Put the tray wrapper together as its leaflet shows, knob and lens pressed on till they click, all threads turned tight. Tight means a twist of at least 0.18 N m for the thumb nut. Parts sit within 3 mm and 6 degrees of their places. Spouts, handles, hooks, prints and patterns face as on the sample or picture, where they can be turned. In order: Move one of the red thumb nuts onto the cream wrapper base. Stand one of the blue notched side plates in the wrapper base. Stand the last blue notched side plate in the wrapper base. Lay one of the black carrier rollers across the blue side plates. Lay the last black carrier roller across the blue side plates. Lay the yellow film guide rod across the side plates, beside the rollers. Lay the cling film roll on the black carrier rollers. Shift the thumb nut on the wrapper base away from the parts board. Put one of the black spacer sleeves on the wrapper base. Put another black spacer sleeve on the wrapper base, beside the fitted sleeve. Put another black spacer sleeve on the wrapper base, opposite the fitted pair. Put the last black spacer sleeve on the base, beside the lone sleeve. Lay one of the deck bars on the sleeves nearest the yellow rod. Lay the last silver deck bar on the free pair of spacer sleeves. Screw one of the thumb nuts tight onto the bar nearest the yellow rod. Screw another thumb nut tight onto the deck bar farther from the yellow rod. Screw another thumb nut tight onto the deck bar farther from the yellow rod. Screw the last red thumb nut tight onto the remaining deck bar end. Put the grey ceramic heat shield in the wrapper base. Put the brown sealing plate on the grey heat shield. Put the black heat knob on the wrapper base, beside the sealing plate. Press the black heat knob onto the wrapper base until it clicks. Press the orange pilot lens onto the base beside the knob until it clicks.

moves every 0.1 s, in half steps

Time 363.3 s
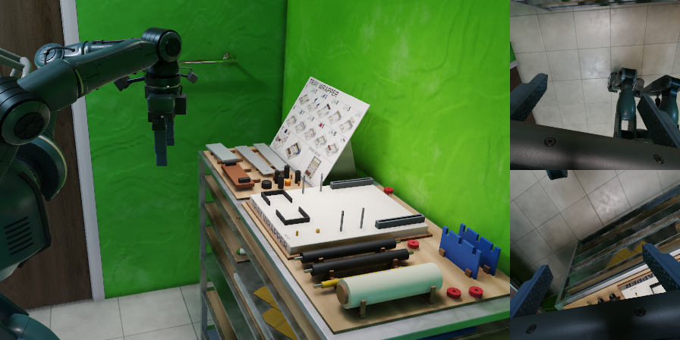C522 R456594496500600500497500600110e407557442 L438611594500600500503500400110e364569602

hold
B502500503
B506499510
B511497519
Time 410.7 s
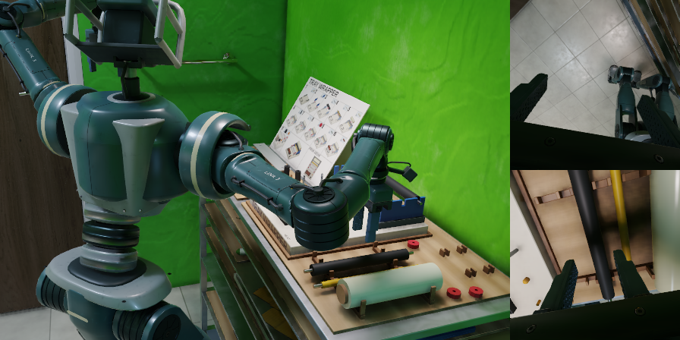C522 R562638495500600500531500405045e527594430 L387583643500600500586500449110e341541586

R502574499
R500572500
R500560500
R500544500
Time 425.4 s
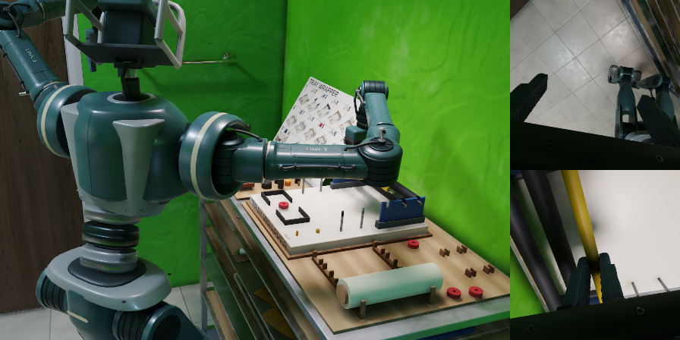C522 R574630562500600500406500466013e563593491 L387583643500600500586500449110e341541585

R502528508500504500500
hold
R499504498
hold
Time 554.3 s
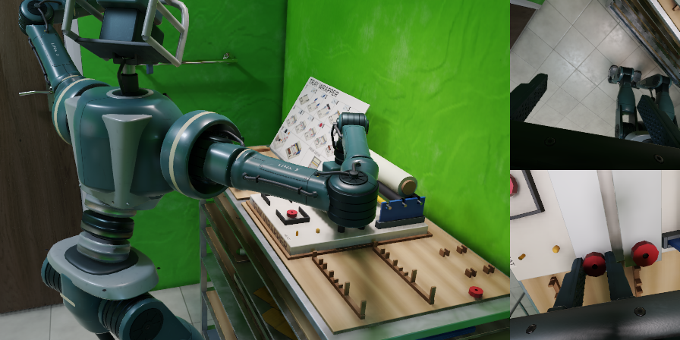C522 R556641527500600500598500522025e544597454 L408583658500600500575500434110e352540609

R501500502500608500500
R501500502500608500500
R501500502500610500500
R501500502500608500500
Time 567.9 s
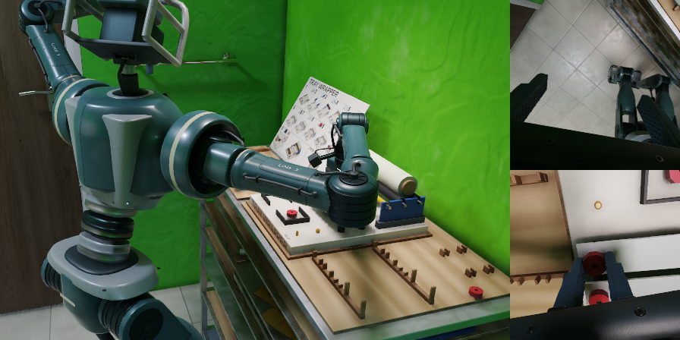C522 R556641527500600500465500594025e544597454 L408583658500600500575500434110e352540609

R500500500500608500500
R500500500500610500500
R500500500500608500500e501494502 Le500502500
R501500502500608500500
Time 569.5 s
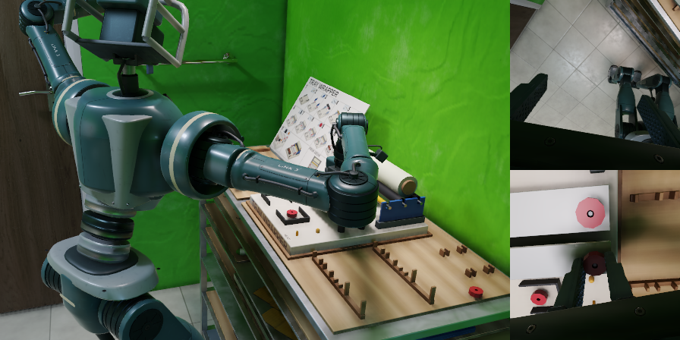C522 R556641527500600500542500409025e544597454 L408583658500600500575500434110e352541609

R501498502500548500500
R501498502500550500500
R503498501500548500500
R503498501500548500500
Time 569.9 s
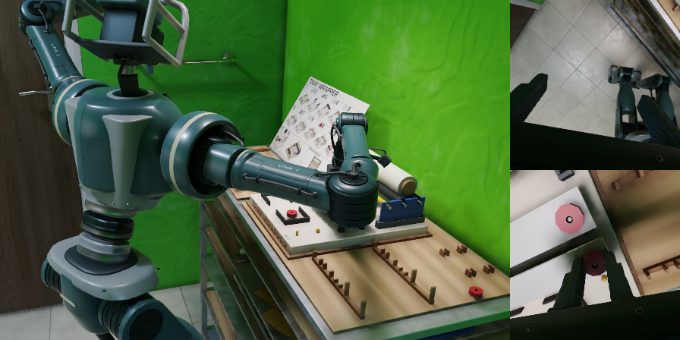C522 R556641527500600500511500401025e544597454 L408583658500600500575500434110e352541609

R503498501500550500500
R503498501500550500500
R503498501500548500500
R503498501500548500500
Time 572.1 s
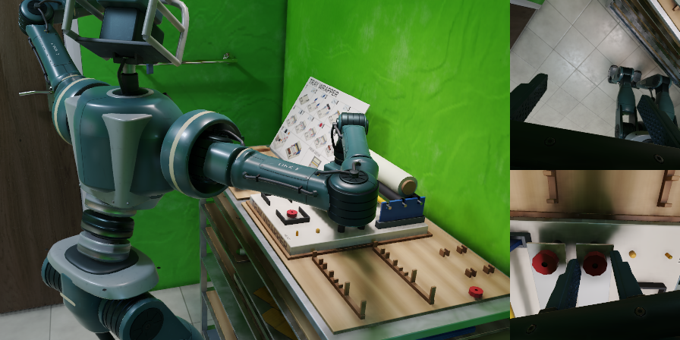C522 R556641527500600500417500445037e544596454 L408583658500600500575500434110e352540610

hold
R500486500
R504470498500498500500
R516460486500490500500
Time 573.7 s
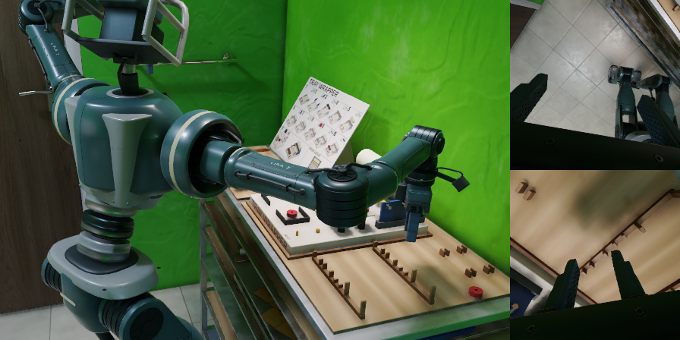C522 R589640499500600500478500402040e537592445 L408583658500600500575500434110e352540610

R554516455500462500500
R554516455500462500500
R554516455499464498500
R554518455499464498500
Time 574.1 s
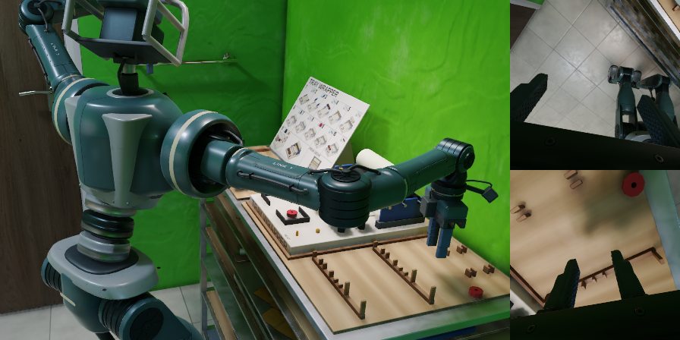C522 R602644488500600499509499400040e539594447 L408583658500600500575500434110e352540610

R554518455500462500500
R554516455500462500500
R553516458501464497500
R548514462501468497500
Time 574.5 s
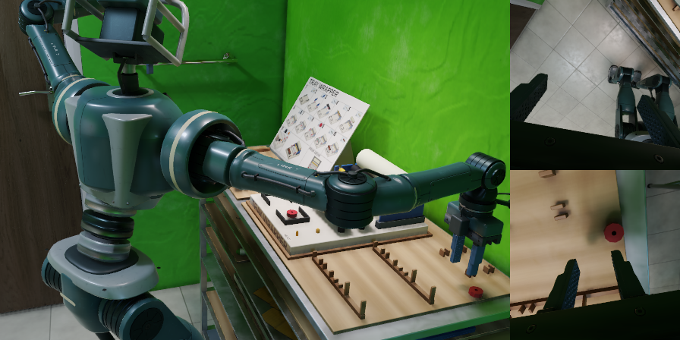C522 R613648478500600500536500407040e542596452 L408583658500600500575500434110e352540610

R540512468499472498500
R528508476500480500500
R516504486500488500500
R508502494
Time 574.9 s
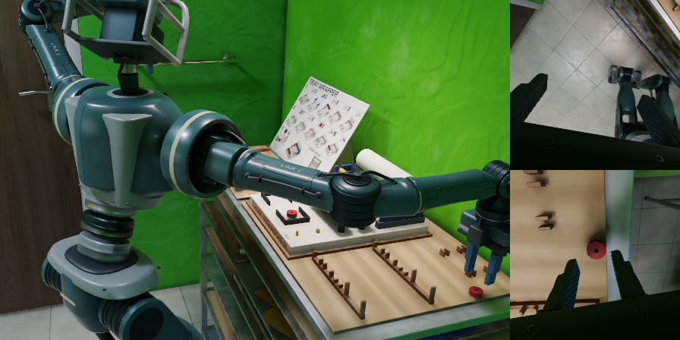C522 R618649474499600500547500412040e545598457 L408583658500600500575500434110e352540610

hold
hold
hold
R499510498
R497522499
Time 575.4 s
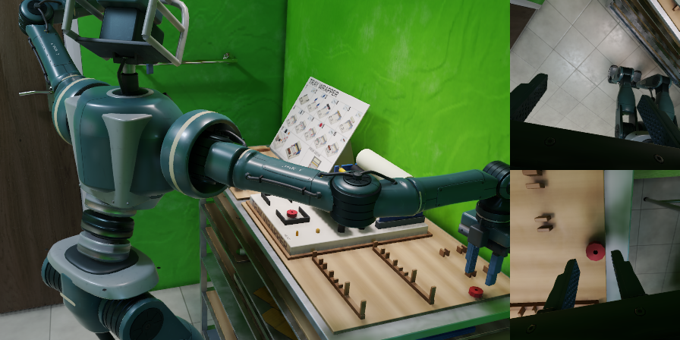C522 R619650473500600500548500412040e546599457 L408583658500600500575500434110e352540610

R497536499
R499544498499500498500
R500538500
R500524500
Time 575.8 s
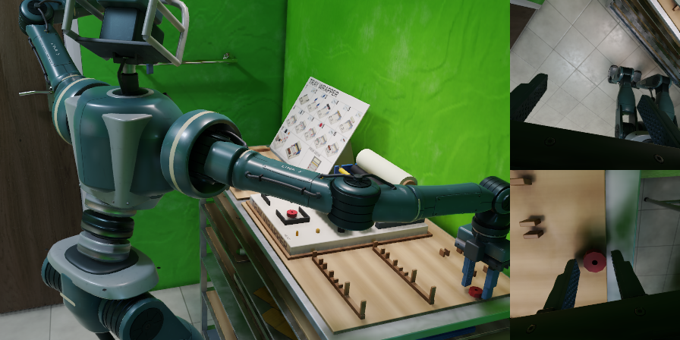C522 R618658473500600499548499412040e545600456 L408583658500600500575500434110e352540610

R500512500
hold
hold
R500498500500500500476
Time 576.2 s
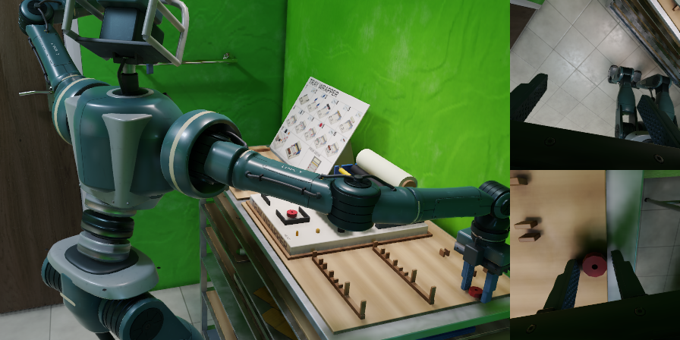C522 R618660473500600499548499412040e545600457 L408583658500600500575500434110e352540610

hold
hold
hold
hold
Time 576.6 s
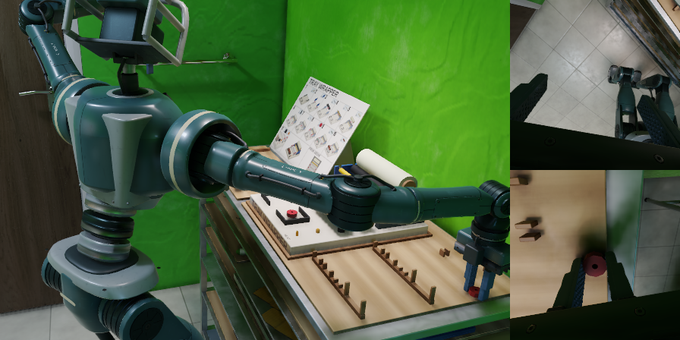C522 R618660473500600499548499412026e545600457 L408583658500600500575500434110e352540610

hold
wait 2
R499486503
R494470507500496500500
R482450524500488500500
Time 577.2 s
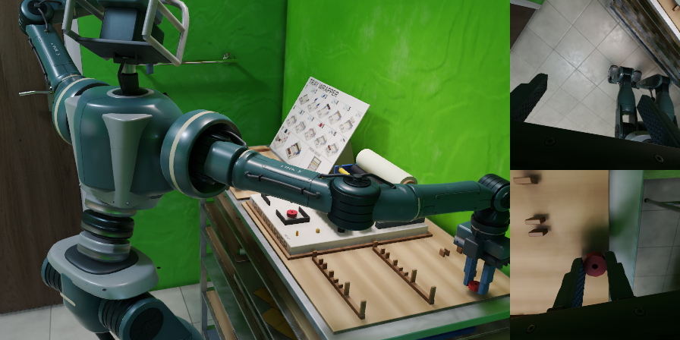C522 R617656474500600499550499413026e545599456 L408583658500600500575500434110e352540610

R467438542500480500500
R453444560500472500500
R446458569499466503500
R442468575499462503500
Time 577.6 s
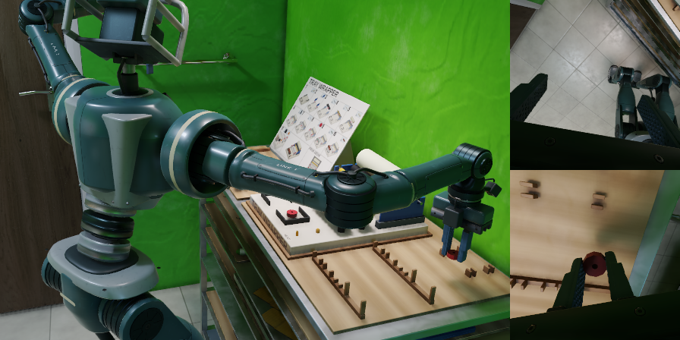C522 R607644488501600499568499426026e542596452 L408583658500600500575500434110e352540610

R441474578501462502500
R441476578501464502500
R441478578501464502500
R441478578501462502500
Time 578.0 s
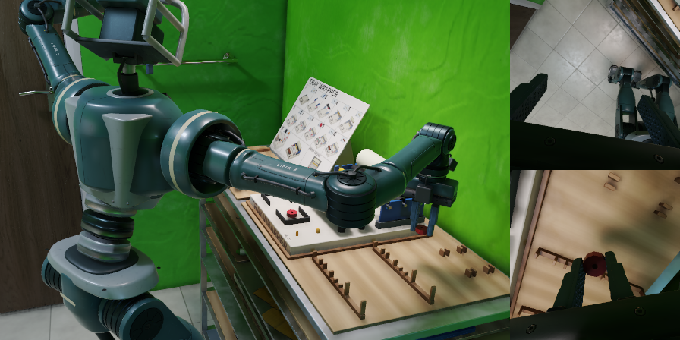C522 R596640503500600499583499445026e543596452 L408583658500600500575500434110e352540610

R441478576501462502500e512500516
R442478575500464500500e517500523
R441478578500464500500e519504531
R441478578501464502500
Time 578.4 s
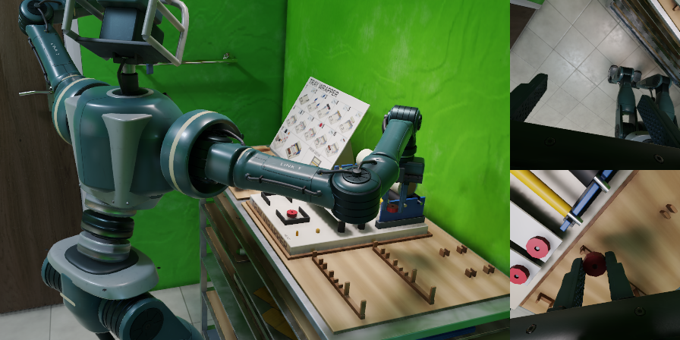C522 R583635520501600499596499471026e546597457 L408583658500600500575500434110e352540610

R442476575501462502500
R442478575500462500500
R443478577500464500500
R441478578501464502500
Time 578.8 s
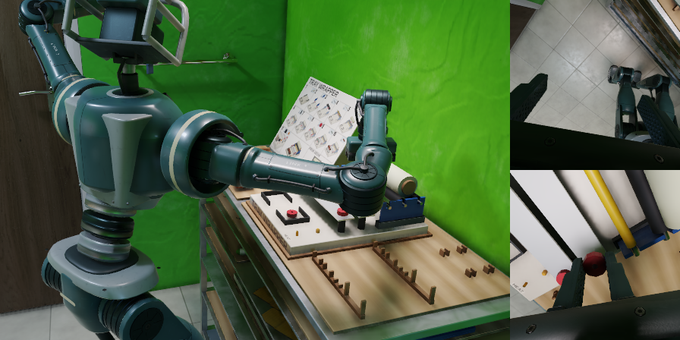C522 R569629539500600499600500502026e551598469 L408583658500600500575500434110e352540610

R441478578501464502500e520492568
R441478576500464500500e518474562
R441476576500462500500e513462565 Le498502501
R442476575500462500500e508454565
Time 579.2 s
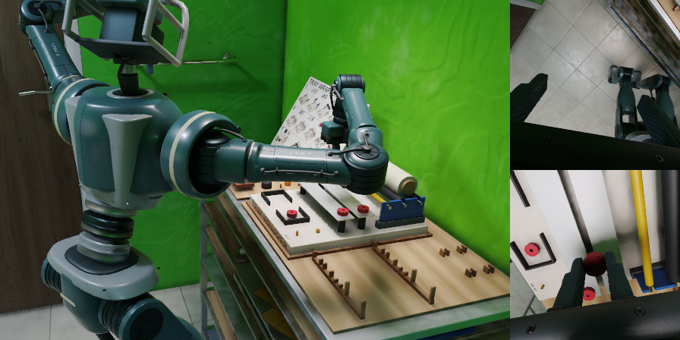C522 R556624556500600499595500530026e555594483 L408583658500600500575500434110e352541610

R443478577501464502500e504454566
R443482577501464502500e500458571
R442490575500464500500e497472574
R445514572500466500500
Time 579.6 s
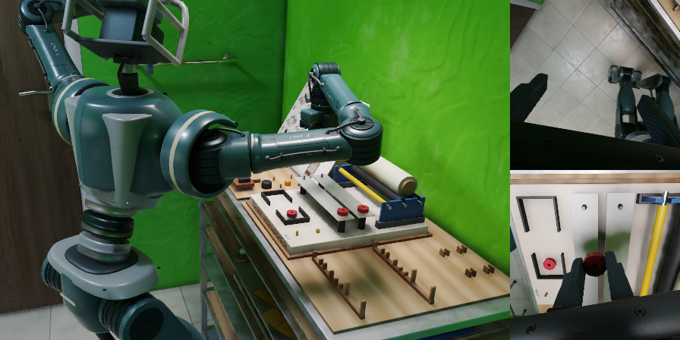C522 R544621573501600499584500555026e555585499 L408583658500600500575500434110e352540610

R449540566503468501500
R466560546503478501500
R482566524500488500500
R493552510
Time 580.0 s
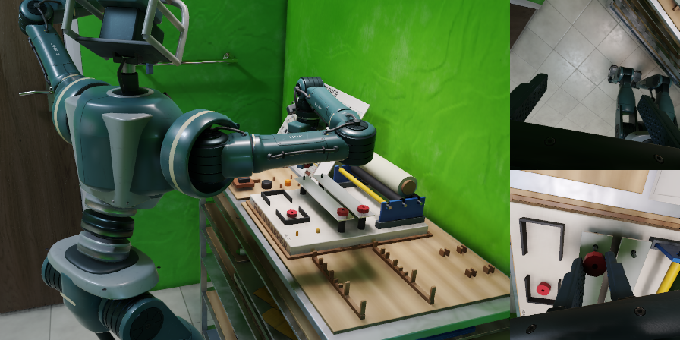C522 R538634581500600499575500566026e554589509 L408583658500600500575500434110e352540610

R497532504
R500516500
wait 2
R500498500
hold
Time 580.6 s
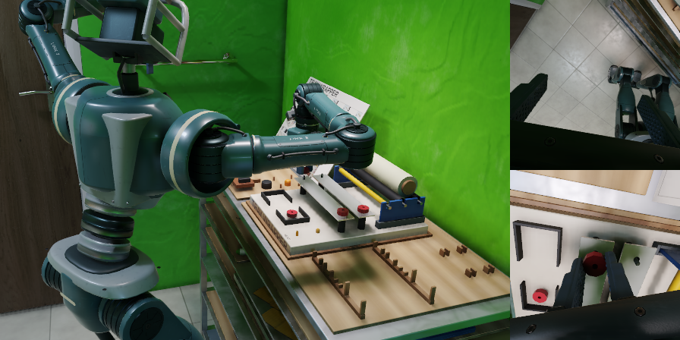C522 R538637581500600499575500566026e554591509 L408583658500600500575500434110e352540610

hold
R500502500
R500506500503500501500
R500510500
R500510500
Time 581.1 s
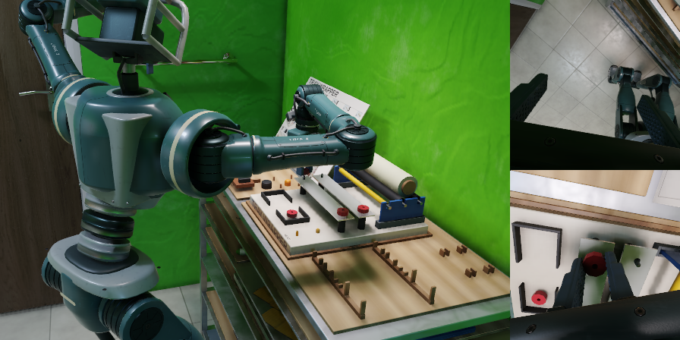C522 R538638581500600501575500566026e554592509 L408583658500600500575500434110e352540610

R500510500
R500510500
R500510500
R500508500
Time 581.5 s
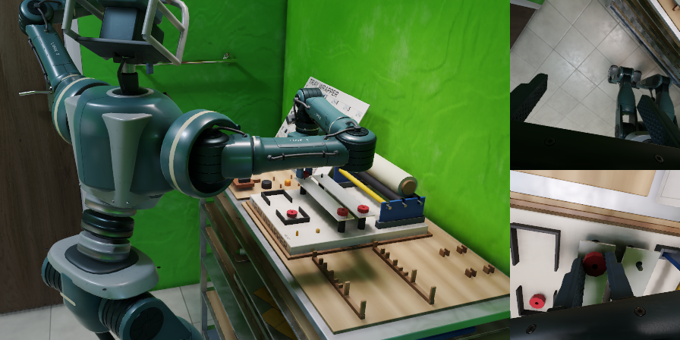C522 R538640581500600500575500566026e555593509 L408583658500600500575500434110e352540610

R500506500
hold
hold
R500502500500546500500
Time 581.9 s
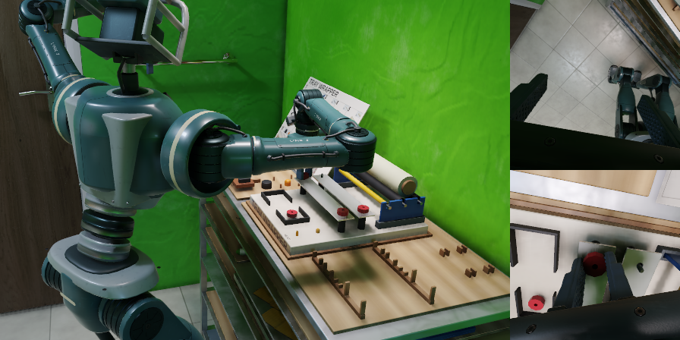C522 R538641582500600500575500566025e555593509 L408583658500600500575500434110e352540610

R500502500500592500500
R500500500500610500500e500494500
R500500500500610500500
R500500500500610500500
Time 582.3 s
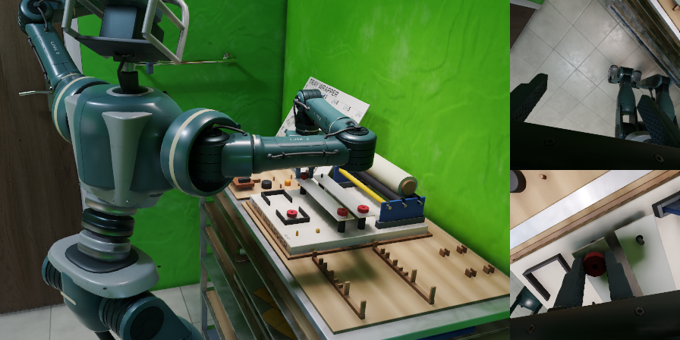C522 R538641582500600500600500497025e555593509 L408583658500600500575500434110e352540610

R500500500500610500500
R500500500500608500500
R500500500501610502500e499494498
R500500500501612502500
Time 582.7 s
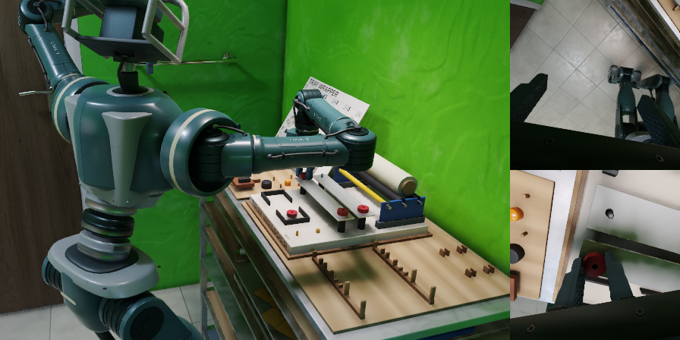C522 R538641582500600500574500433025e555592509 L408583658500600500575500434110e352540610

R500500500501610502500
R500500500501610502500
R500500500501610502500
R500500500501610502500
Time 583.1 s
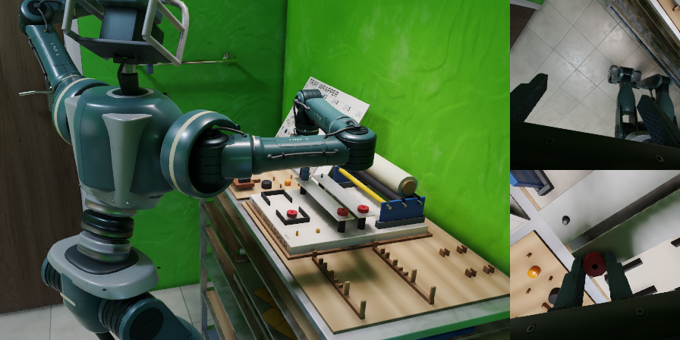C522 R538641582500600500490500401025e555592509 L408583658500600500575500434110e352540610

R500500500501610502500
R500500500501610502500e499494503
R500500500500602500510
R500500500500564500500
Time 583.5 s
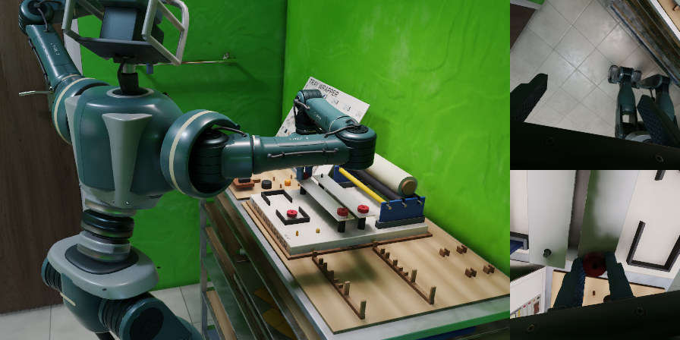C522 R538641582500600500421500439029e555592509 L408583658500600500575500434110e352540610

R500500500500524500500
hold
hold
hold
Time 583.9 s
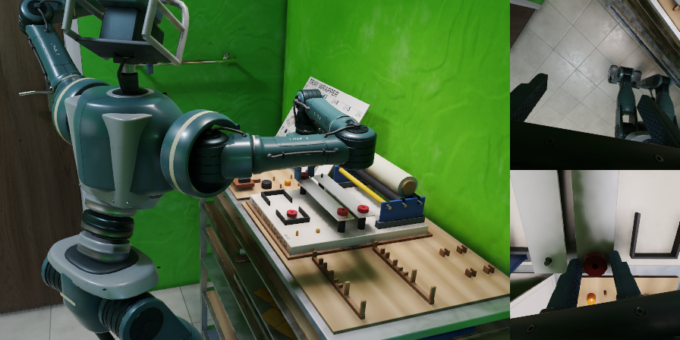C522 R538641582500600500415500448035e554592509 L408583658500600500575500434110e352540610

R500500500500454500500
R500500500500410500500
R500500500500394500500
R500500500500392500500
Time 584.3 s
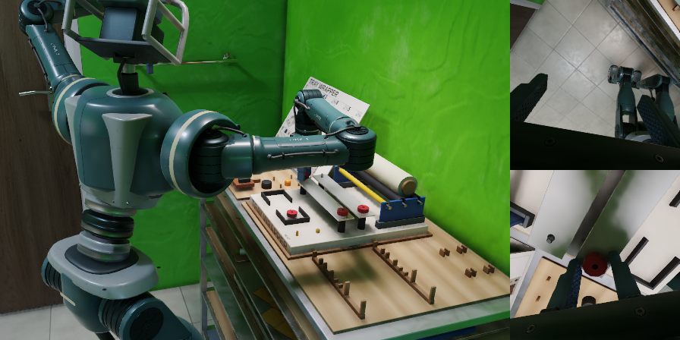C522 R538641582500600500462500407035e555592509 L408583658500600500575500434110e352540610

R500500500500392500500
R500500500500392500500e499496503
R500500500500392500500
R500500500500392500500
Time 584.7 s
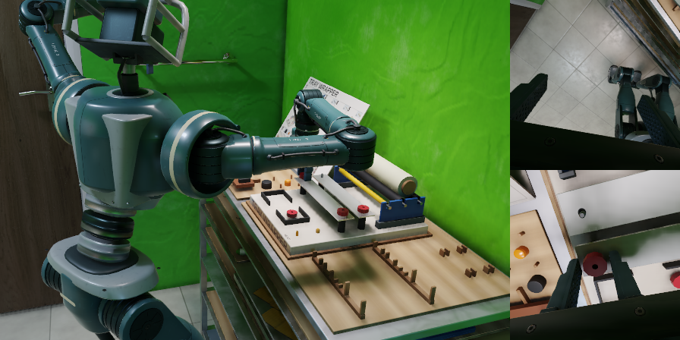C522 R538641582500600500541500409035e555592509 L408583658500600500575500434110e352541610

R500500500500394500500
R500500500502392499500
R500500500502392499500
R500500500500392500500
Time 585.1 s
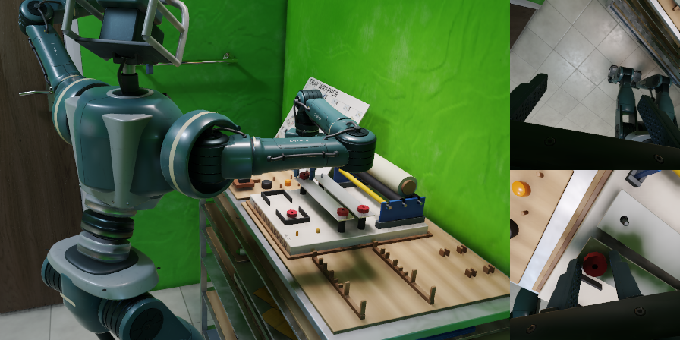C522 R538641582500600500594500467035e555593509 L408583658500600500575500434110e352541610

R500500500500392500500e500498500
R500500500500392500500
R500500500500392500500
R500502500500392500500
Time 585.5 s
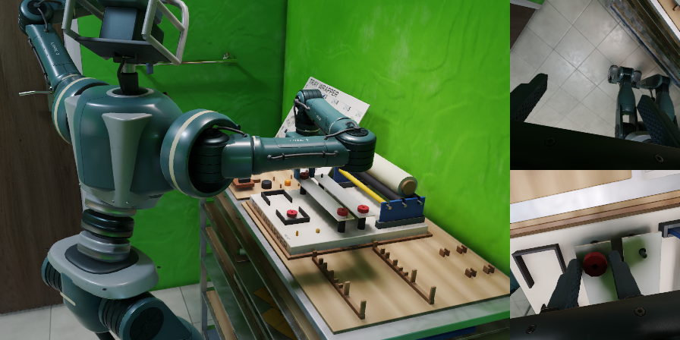C522 R538641582500600500593500536035e555593509 L408583658500600500575500434110e352540610

R500500500500392500500
R500500500502394499500
R500500500502392499500e499496498
R500500500500392500500
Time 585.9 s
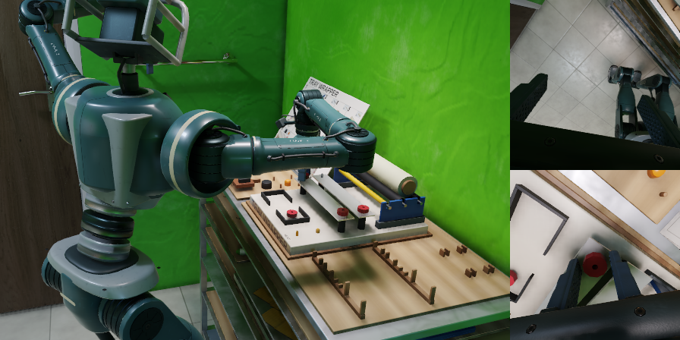C522 R538641582500600501529499596035e555594509 L408583658500600500575500434110e352540610

R500498500500392500500
R500500500500392500500
R500500500500392500500
R500500500500392500500
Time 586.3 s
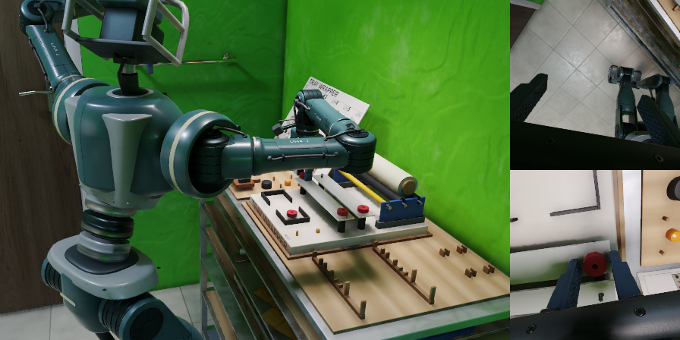C522 R538641582500600500451500587035e555594509 L408583658500600500575500434110e352540610

R500500500500392500500
R500500500500392500500e499494498
R500500500500394500500
R500500500502400499500
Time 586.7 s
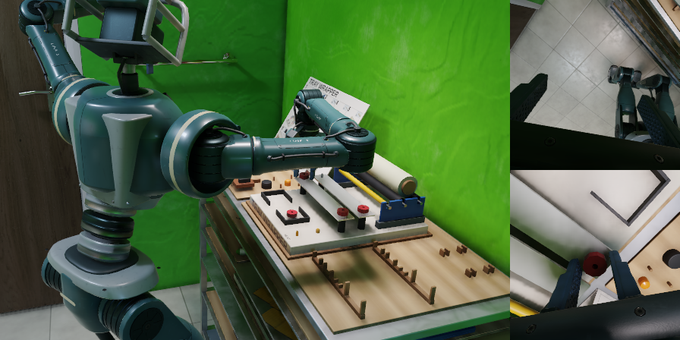C522 R538641582500600500403499525035e555593509 L408583658500600500575500434110e352540610

R500500500500438500500
R500500500500478500500
R500500500
R500500500500500500480
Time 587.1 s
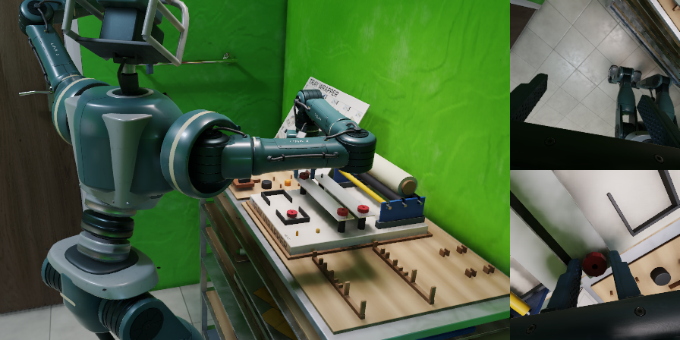C522 R538641581499600500400499507035e555594509 L408583658500600500575500434110e352540610

hold
R500500500
hold
R500500500500508500500
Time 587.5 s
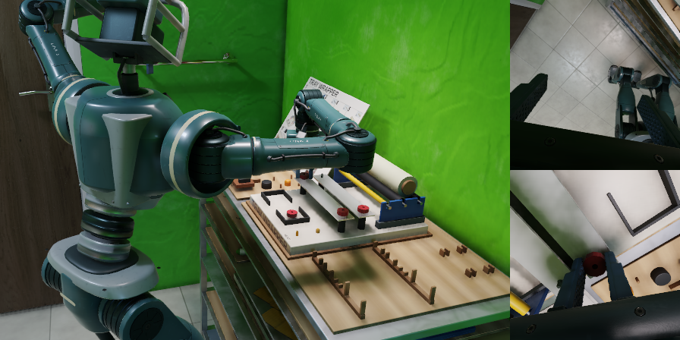C522 R538641582499600500400499507025e555594509 L408583658500600500575500434110e352540610

R500500500500546500500
R500500500500586500500
R500500500500604500500
R500500500500608500500
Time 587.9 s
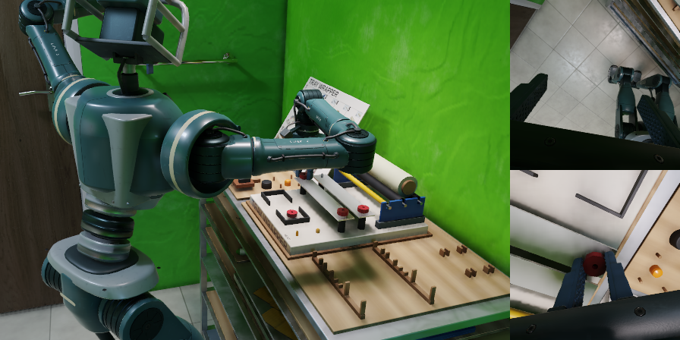C522 R538641582500600500423500564025e555594509 L408583658500600500575500434110e352540610

R500500500500608500500
R500500500498608501500e499494498
R500500500498608501500
R500500500500608500500
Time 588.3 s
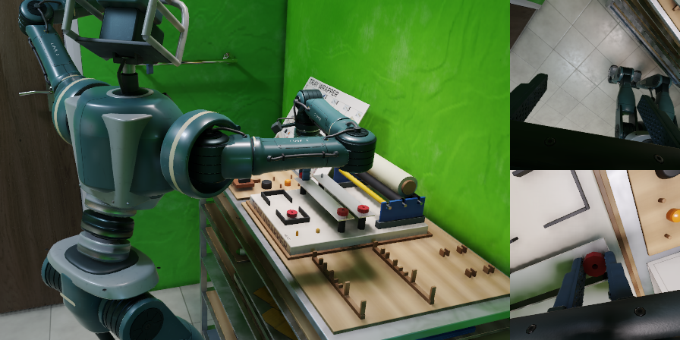C522 R538641582500600500484500599025e555593509 L408583658500600500575500434110e352540610

R500500500500608500500
R500500500500608500500
R500500500500608500500
R500500500500608500500e499494503
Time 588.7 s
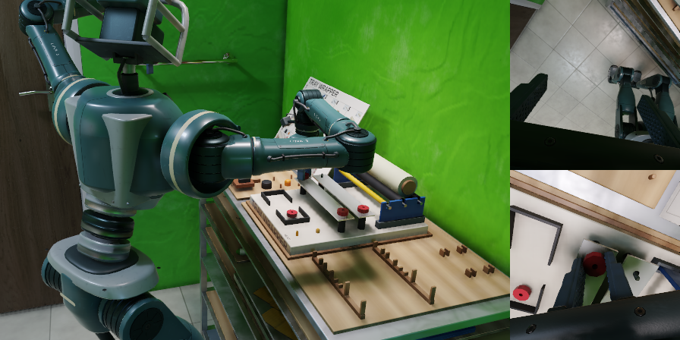C522 R538641582500600500560500580025e555594509 L408583658500600500575500434110e352540610

R500500500500610500500
R500500500501608502500
R500500500501608502500
R500500500501608502500
